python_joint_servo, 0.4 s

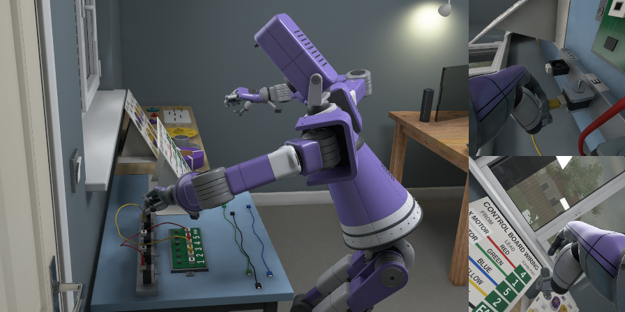R joints 90 115 -70 123 20 3 54, 465 -424 335, 71 -7 -70, 65 44 62, 14, tips 17 27 106, 17 67 108, 7 43 74, -10 40 66. L joints 103 38 -106 99 -4 -40 29, 635 83 95, 79 27 -55, -35 94 -4, 0, tips 17 -42 108, 19 -52 108, 7 -43 74, -10 -40 66. Torso joints 402. Base. Camera 0 1576 843, 20 -92 -32, -97 -22 3
right.servo_j([1.567, 2.012, -1.215, 2.148, 0.351, 0.051, 0.951])
right.gripper.move(0.014)
right.move_thumb(0.017, 0.027, 0.106)
right.move_index(0.017, 0.067, 0.108)
right.move_middle(0.007, 0.043, 0.074)
right.move_ring(-0.010, 0.040, 0.066)
left.servo_j([1.803, 0.661, -1.845, 1.730, -0.077, -0.695, 0.512])
left.gripper.move(0.000)
left.move_thumb(0.017, -0.042, 0.108)
left.move_index(0.019, -0.052, 0.108)
left.move_middle(0.007, -0.043, 0.074)
left.move_ring(-0.010, -0.040, 0.066)
torso.move(0.402)
base.move(0.000, 0.000, 0.000)

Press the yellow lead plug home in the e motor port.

right.servo_j([1.557, 2.008, -1.204, 2.145, 0.352, 0.048, 0.953])
right.move_thumb(0.017, 0.026, 0.107)
right.move_index(0.017, 0.068, 0.107)
right.move_ring(-0.010, 0.041, 0.066)
left.servo_j([1.784, 0.653, -1.848, 1.703, -0.092, -0.682, 0.521])
left.move_thumb(0.019, -0.049, 0.103)
left.move_index(0.021, -0.045, 0.104)
left.move_middle(0.007, -0.044, 0.070)
left.move_ring(-0.010, -0.040, 0.061)
